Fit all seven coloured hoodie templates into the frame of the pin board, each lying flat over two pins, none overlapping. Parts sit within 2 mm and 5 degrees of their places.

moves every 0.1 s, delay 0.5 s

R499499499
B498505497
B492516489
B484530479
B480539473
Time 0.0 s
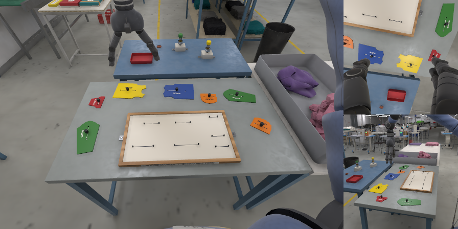C549 R462587403500600500401500485152t500408677i515590678m485590678e561476362

B479542472
B482536476
B487524483
hold
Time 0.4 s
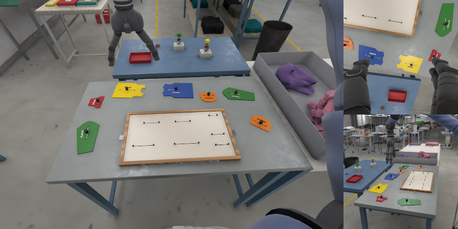C549 R461587403500600499401500485152t500408677i515590678m485590678e559476360

hold
hold
hold
hold
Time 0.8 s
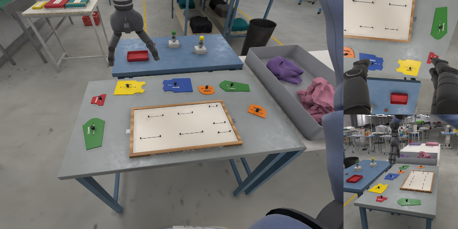C549 R462587404500600500401500485152t500408677i515590678m485590678e562477364

hold
hold
hold
hold
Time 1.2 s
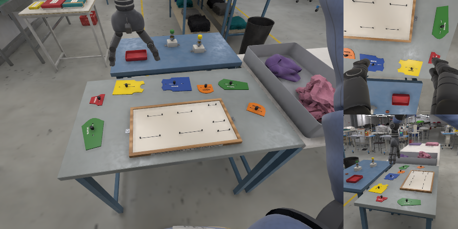C549 R462587403500600500401500485152t500408677i515590678m485590678e560476362

hold
R495502498t500506500i500494500m500494500
R490506499t500512500i500488500m500488500
R482512500500501500500t500511500i500489500m500489500
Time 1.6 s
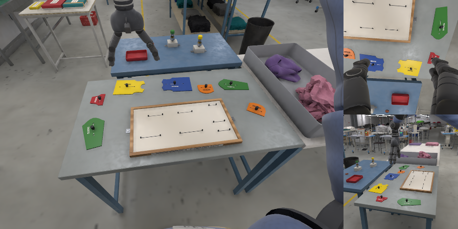C549 R462587404500600500401500485152t500408677i515590678m485590678e561476362

R475517501t500509499i500490499m500490499
R468523501t500507499i500490499m500490499
R463527501501501500500t500506500i500489500m500489500e463520509
R461528501t500506500i500488500m500488500e461520508
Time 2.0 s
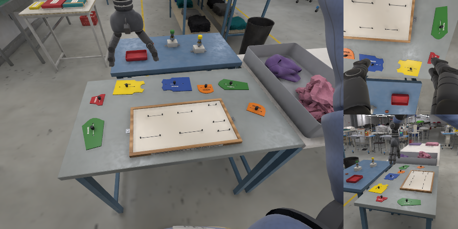C549 R459589404500600500401500486141t500417677i515581679m485581679e559477363

R461529501t500507500i500488500m500488500e461522507
R461528501501501500500t500508500i500488500m500488500
R461529501t500508500i500488500m500488500
R460529501500501501500t500509500i500488500m500488500
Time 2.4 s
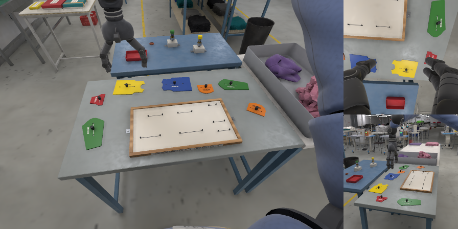C549 R445600405500600500401500487119t500426677i515568678m485568678e546484366

R461529501500501501500t500509500i500488500m500488500
R461529501501501501500t500509500i500488500m500488500e460526499
R462528501t500509500i500488500m500488500
R466526501501501500500t500510500i500488500m500488500
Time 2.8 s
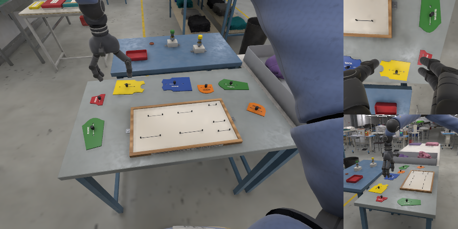C549 R429613406501600500401501488095t500436677i515553678m485553678e529493368

R472525501t500512500i500488500m500488500
R481521500t500512500i500488500m500488500
R489517500t500512500i500495500m500495500
R495510500501501501500t500512500i500495500m500495500
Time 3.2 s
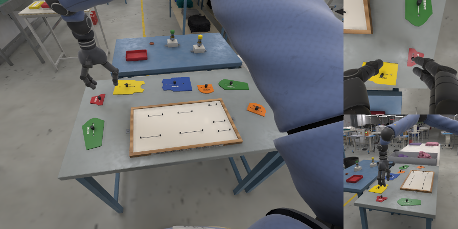C549 R413625407501600499401500490069t500447677i515539678m485539678e512504368

R499506499t500512500
Rt500502499
Rt500510497i500491498m500491498
Rt500502500i500499500m500499500
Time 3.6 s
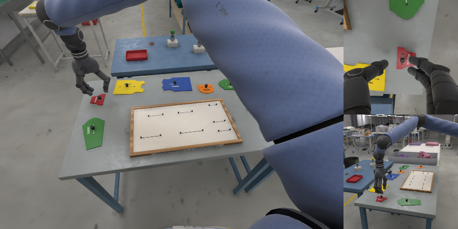C549 R405634407501600499400501490043t500462677i515527678m485527678e502513366

Rt500511498i500493498m500493498
Rt500500502i500504501m500504501
Rt500500501
R500498498
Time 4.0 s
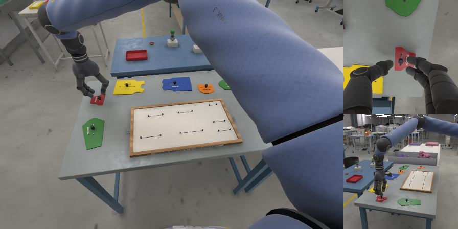C549 R405636407500600500400500491031t500470676i515523678m485523678e502514367

hold
R500498498
hold
hold
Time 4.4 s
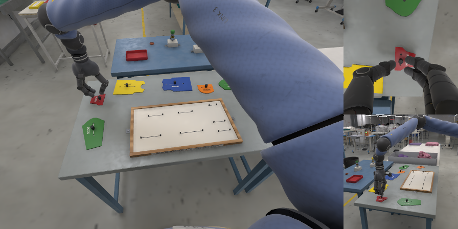C549 R405636407500600500400500491025t500475676i515523678m485523678e502514367

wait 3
R501504501t500501500i500498500m500498500
R502509502t500504499i500496499m500496499
R502513502t500501500i500499500m500499500
R501514502t500503499i500497499m500497499e497510501
R500512500t500502500i500497500m500497500
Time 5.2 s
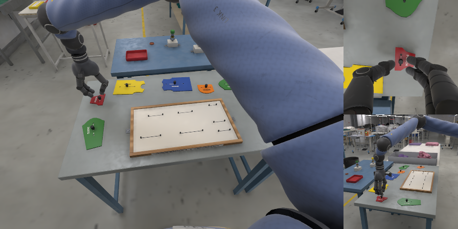C549 R405635407500600500400500491028t500474676i515524678m485524678e502514367

R500507499t500501500i500499500m500499500
R500503499t500503499i500498499m500498499
Rt500499500i500501500m500501500
Rt500502500i500498500m500498500
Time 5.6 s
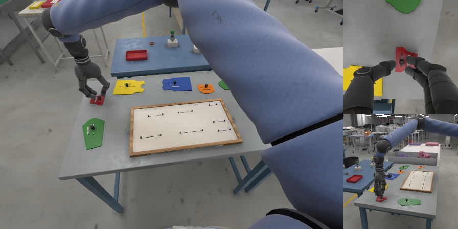C549 R406641408500600500400500491023t500477676i515522678m485522678e502517368

Rt500501501i500499501m500499501
Rt500503501i500497501m500497501
Rt500503501i500496501m500496501
Rt500504500i500495500m500495500
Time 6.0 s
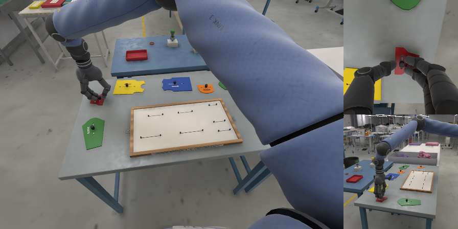C549 R406643408500600500400500491019t500479676i515520677m485520677e501518368

Rt500505500i500494500m500494500
Rt500505500i500494500m500494500
Rt500505500i500494500m500494500
Rt500502500i500494500m500494500
Rt500502499i500498499m500498499
